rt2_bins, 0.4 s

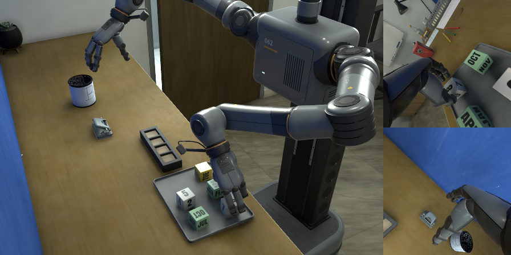R 543 -361 262, 0 0 -100, 100 0 0, 96, tips 17 -13 122, 29 106 123, 6 107 125, -18 107 121. L 480 194 52, -24 6 -97, -27 -96 0, 49, tips 17 -14 124, 26 -79 125, 6 -79 124, -13 -40 67. Base. Camera 1001 771 836, -46 -68 -57, -82 57 -1

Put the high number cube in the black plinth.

0 128 128 128 128 128 128 0 128 128 128 128 128 128 128 128 128 128 128 128 128 128 116 128 128 128 163 128 124 128 127 134 128 128 133 128 128 128 128 128 128 128
